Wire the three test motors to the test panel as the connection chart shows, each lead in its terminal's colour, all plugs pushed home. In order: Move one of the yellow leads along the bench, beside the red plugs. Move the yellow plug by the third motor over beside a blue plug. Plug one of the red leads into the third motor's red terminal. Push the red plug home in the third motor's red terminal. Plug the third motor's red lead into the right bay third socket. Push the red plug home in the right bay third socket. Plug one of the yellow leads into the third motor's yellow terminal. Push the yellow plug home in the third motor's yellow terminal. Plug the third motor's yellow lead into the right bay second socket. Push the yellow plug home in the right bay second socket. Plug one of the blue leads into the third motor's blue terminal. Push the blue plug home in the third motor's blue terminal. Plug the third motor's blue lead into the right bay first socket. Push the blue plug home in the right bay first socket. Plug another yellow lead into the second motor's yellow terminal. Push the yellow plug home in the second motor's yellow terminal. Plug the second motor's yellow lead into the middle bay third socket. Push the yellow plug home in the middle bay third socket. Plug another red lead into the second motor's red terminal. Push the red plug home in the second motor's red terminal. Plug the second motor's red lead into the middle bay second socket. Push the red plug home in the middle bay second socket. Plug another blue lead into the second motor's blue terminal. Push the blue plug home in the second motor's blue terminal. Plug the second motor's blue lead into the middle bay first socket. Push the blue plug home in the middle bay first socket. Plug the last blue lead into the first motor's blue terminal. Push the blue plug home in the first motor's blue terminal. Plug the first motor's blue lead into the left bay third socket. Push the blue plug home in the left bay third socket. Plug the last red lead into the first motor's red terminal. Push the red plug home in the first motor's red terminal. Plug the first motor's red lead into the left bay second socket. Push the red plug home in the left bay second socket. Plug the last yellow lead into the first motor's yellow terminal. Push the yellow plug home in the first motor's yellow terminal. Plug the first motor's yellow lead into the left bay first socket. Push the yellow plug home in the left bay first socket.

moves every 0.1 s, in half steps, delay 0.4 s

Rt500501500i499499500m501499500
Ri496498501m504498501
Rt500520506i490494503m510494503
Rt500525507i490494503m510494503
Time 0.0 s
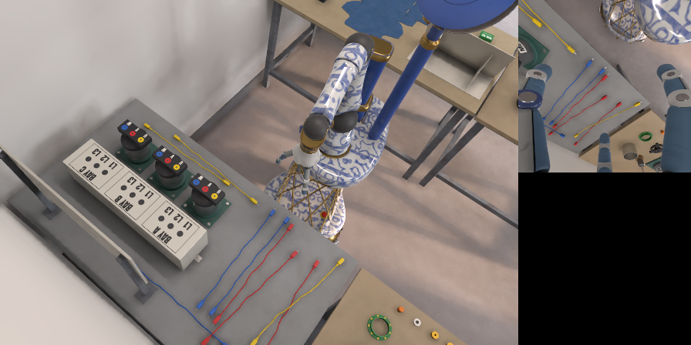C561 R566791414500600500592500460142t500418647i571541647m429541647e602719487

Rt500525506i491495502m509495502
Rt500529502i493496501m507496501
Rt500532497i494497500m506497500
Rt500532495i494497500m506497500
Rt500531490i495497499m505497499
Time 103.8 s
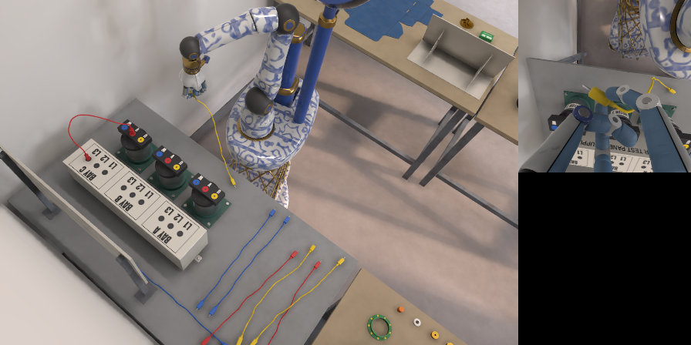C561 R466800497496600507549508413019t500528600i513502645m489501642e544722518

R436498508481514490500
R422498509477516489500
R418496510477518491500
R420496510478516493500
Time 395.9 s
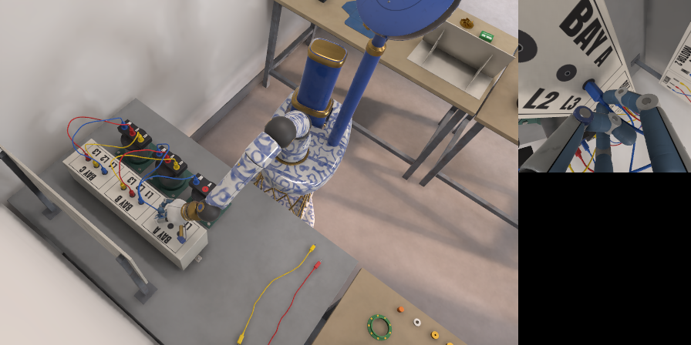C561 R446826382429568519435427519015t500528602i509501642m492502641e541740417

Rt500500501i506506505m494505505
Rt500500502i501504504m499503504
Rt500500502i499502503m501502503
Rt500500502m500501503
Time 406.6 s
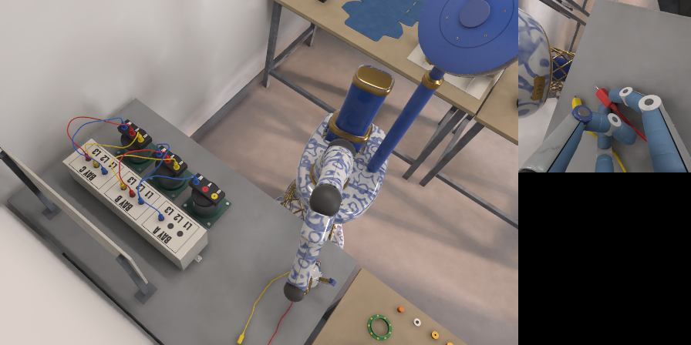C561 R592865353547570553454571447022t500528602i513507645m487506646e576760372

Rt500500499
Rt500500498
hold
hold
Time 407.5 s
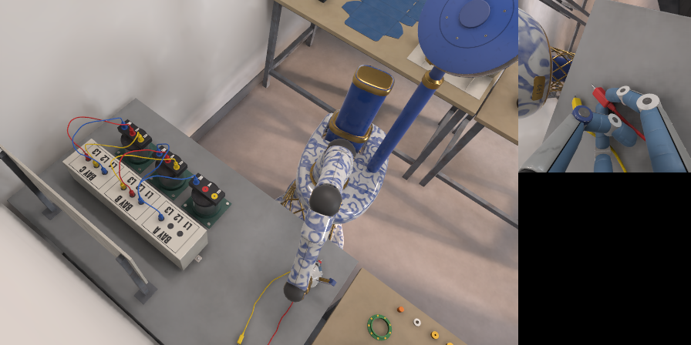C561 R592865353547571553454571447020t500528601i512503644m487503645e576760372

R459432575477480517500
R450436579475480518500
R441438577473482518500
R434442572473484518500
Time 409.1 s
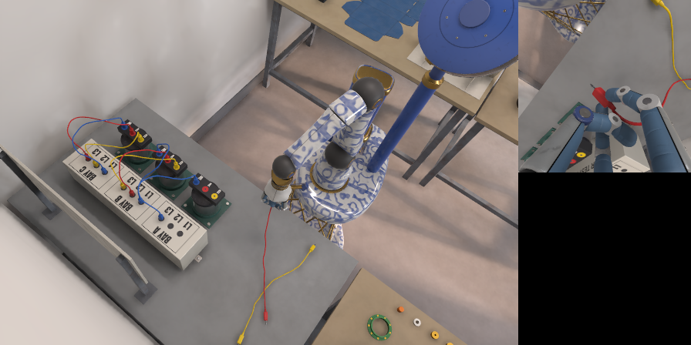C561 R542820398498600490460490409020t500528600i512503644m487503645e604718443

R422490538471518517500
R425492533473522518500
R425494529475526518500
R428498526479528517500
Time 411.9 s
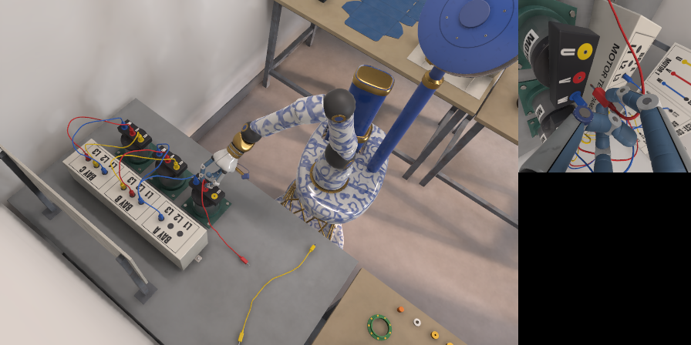C561 R484817411440565454448424460020t500528601i512503644m487503645e581721431

R500516500
R500518500
R500518500
R502516500
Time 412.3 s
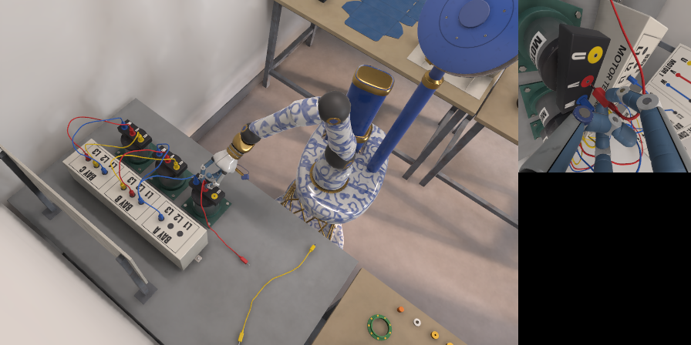C561 R484822412440565454448424460020t500528600i512503644m487503645e577723429

R500510500500500500500
hold
R500502500
hold
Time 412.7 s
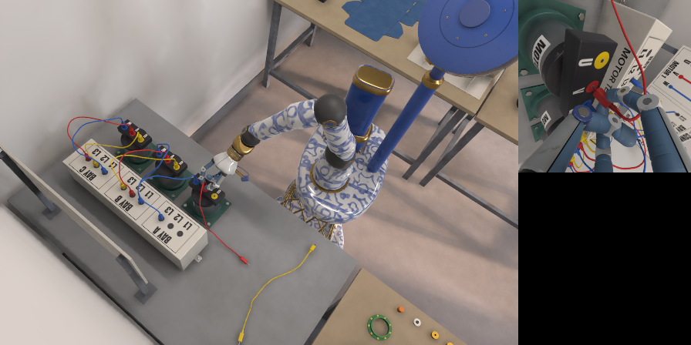C561 R484825412440565454449424460020t500528601i512504645m487504645e575724427

hold
Ri507504499m493504499
hold
Ri507504499m493504499
Rt500500501i508505500m492505500
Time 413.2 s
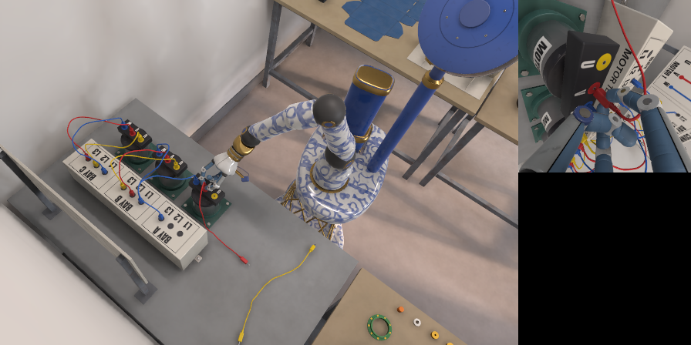C561 R484825412440565453449424460020t500528600i512504645m487504645e575724427

R500498500i504504502m497503502
Rt500500502i502503503m500502502
Ri499501502m502501502
Ri498500501
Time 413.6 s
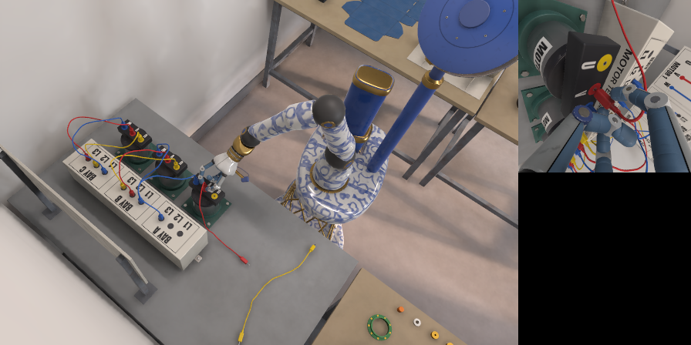C561 R484825412440565454449424460030t500528600i518508643m481508644e574724427

hold
Ri499500501
hold
hold
hold
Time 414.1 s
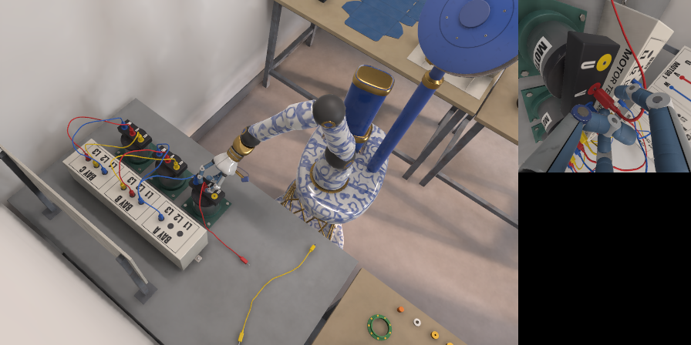C561 R484825412440565454449424460034t500528603i520511646m480511646e574724427

hold
hold
R500500502
hold
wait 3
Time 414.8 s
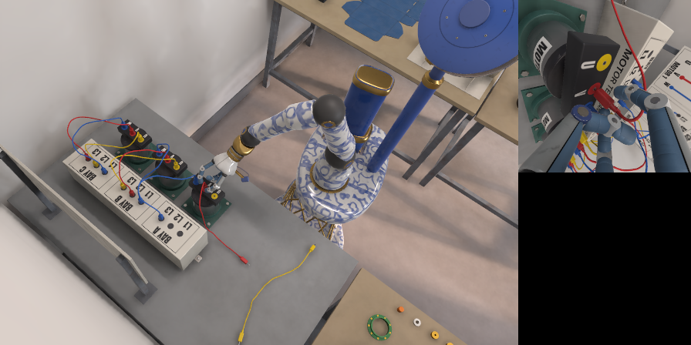C561 R484825412440565454449424460033t500528603i520511647m480511646e574724427

R498488498501500496500
R496478499505500493500
R496482501505500495500
hold
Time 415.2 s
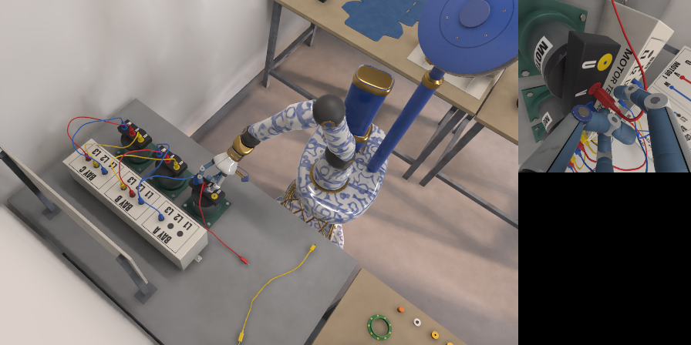C561 R484825413440565454449424460033t500528603i520511647m480511646e574724427

hold
hold
R500500500i492496500m508496501
Ri485492493m514492494
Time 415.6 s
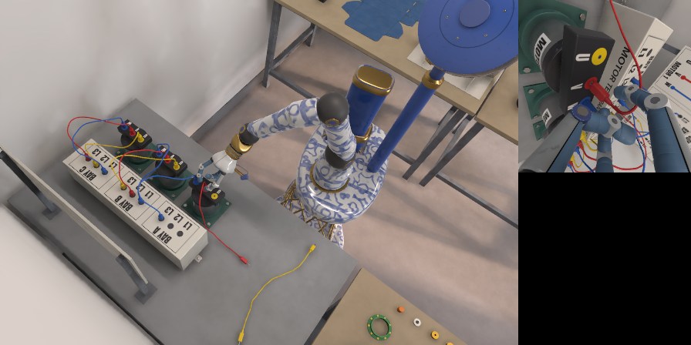C561 R483822413442568455446427459033t500528603i520511647m480511646e577723428

Ri485491493m515492493
Ri486491492m515492492
Ri486492491m514493491
Ri486493490m514494490
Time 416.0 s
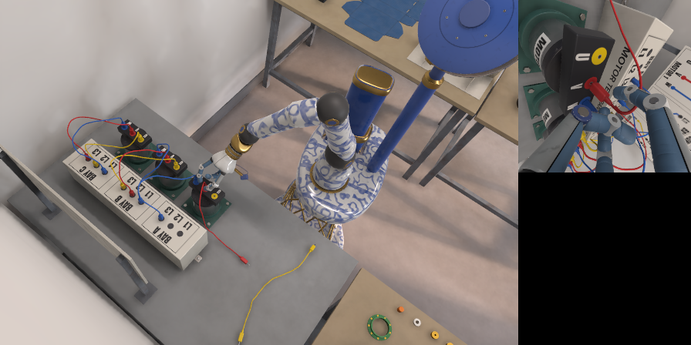C561 R483822413442568455446427459029t500528603i517510647m483510647e577723428

Rm514495490
Rt500500499
Rt500500497
Rm514496491
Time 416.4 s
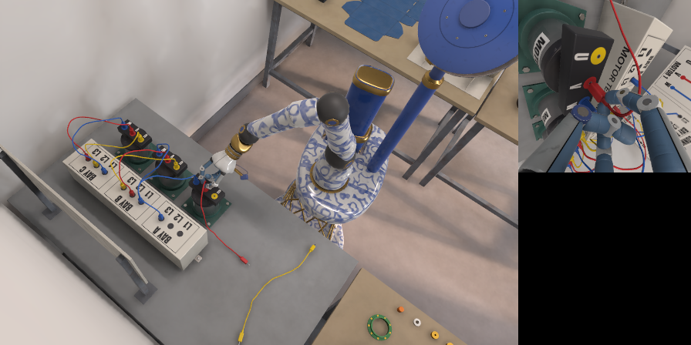C561 R483822412442568455446427459016t500528603i510503643m491503643e577723428

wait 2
R498506500
R496512499
R498522498
R500530502
R500528502t500500502
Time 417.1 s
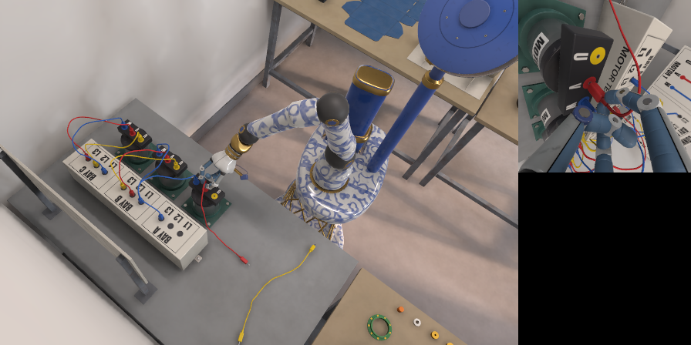C561 R483822412442568455446427459016t500528600i510503642m491503642e577723428

R498522502t500499500
R500522502t500499499
R504520499
R502510498
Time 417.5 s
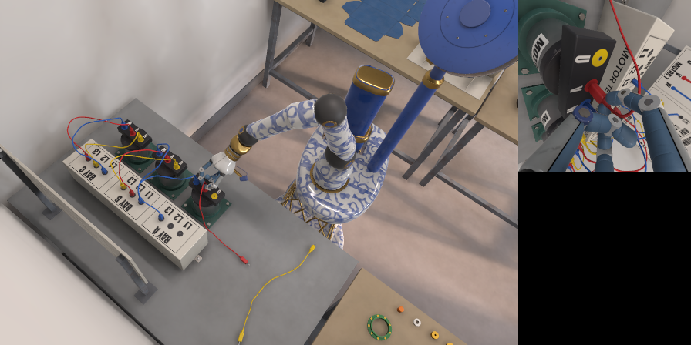C561 R483825412442567455447426459017t500528600i510507642m492506642e574724427

R498498498
R495490497
R496488499
R498490500t500501502
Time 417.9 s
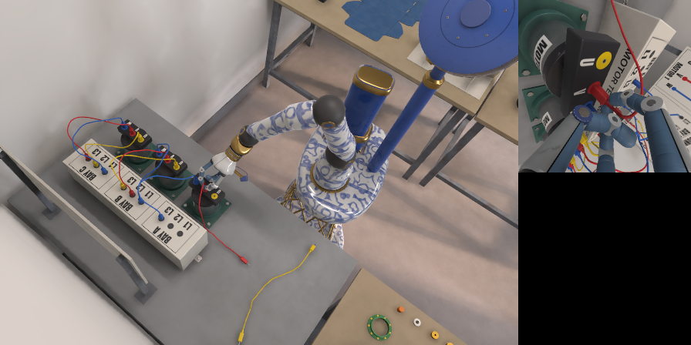C561 R483825412441567454447426459019t500527599i509510642m491509642e574724427

R500494502t500501503i485497492m514498492
hold
Rt500500499
Ri505503500m494503501
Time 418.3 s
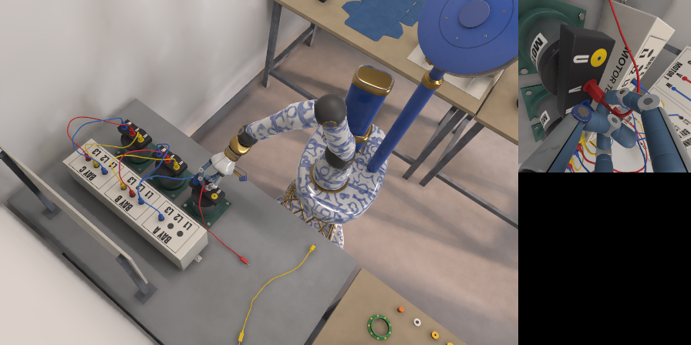C561 R482823412442568455446427459014t500527599i510502641m492502641e575724427

Ri507504499m493504499
hold
Ri507503499m493503499
Rt500500501i509507503m491506504
Ri506506505m494505505
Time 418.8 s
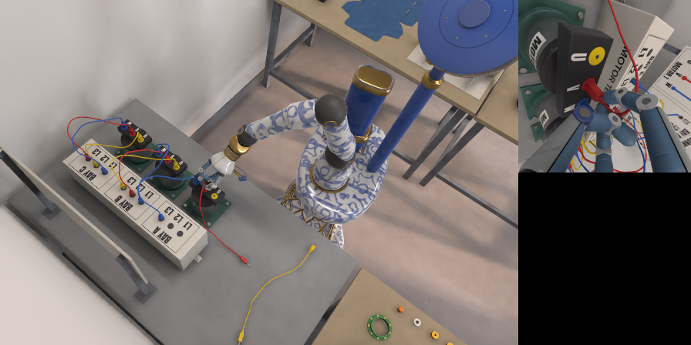C561 R482823412442568455446427459016t500528600i510502641m491503641e576724428

Rt500500502i501504504m498504504
Ri499502503m499502503
Rm500501502
hold
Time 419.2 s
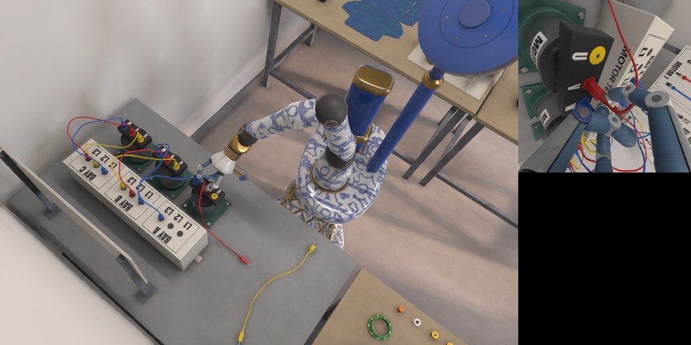C561 R482823412442568455446427459027t500528600i518506641m484507641e576724428

Ri500501501
hold
hold
R515486511
R532468524502500498500
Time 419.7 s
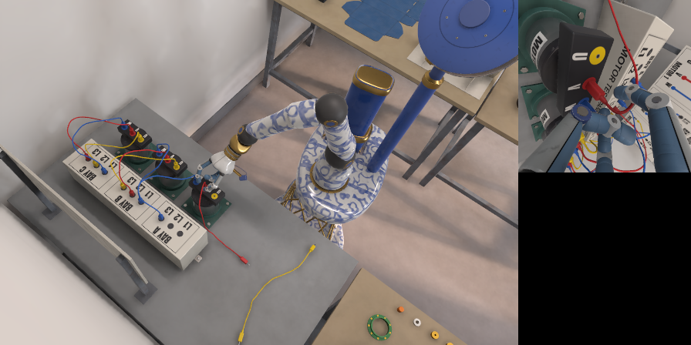C561 R482823412442568455446427459033t500528602i520511646m480511646e576724428

R544446531505500493500
R545438527511502485500
R538452512516506478500
R527474494519512473500
R517498476521516473500
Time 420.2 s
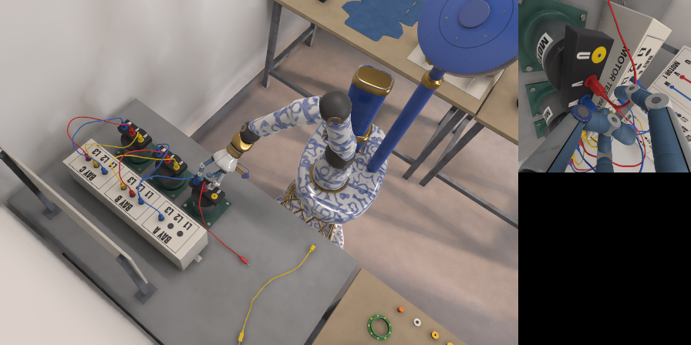C561 R485820414442568455446427458033t500528602i520512647m480511646e580722431

R511512465521518473500
R510520461518520471500
R512522460516520470500
R512522460516520470500
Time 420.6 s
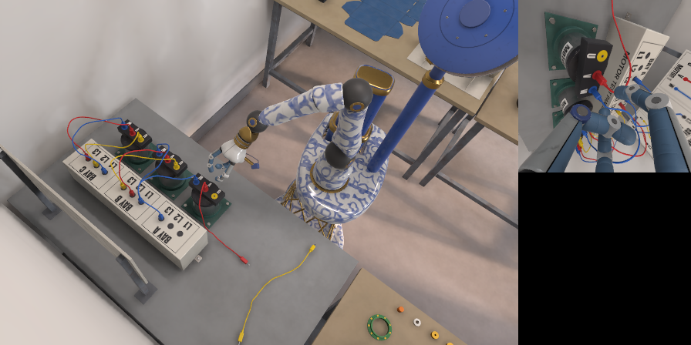C561 R495811417453581466433442454033t500528602i520512647m480511646e594718439

R511524459514522472500
R512526454512524473500
R514526454510526473500
R512528454506528474500
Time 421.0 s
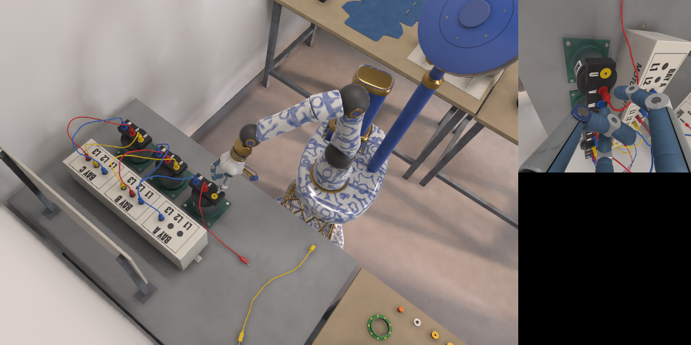C561 R497815410465592481418461458033t500528602i520512647m480511646e590719433

R512528452505528476500
R514528452503530479500
R514530452501532479500
R514530454500532480500
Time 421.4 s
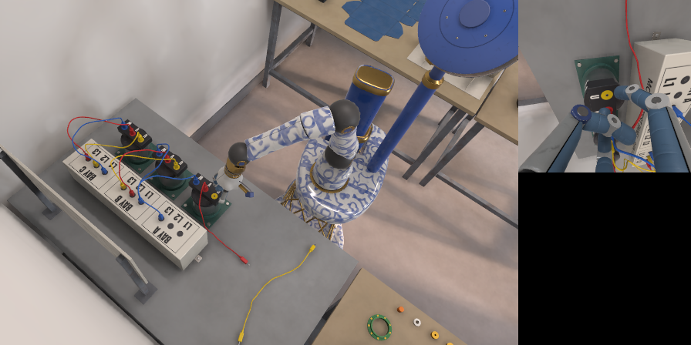C561 R501821400485599496405485472033t500528602i520512647m480511646e581724417

R512528454500532482500
R515528456498532482500
R515528456498532480500
R514526460495532479500
